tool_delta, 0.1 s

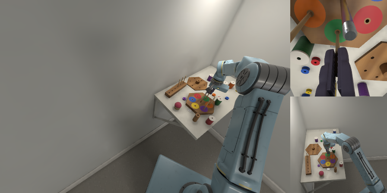R 444 561 522, 0 100 0, -81 -1 59, 4. Base. Camera 656, 0 76 65, 100 0 0

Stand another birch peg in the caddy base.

R500500513500500500496 B500500500
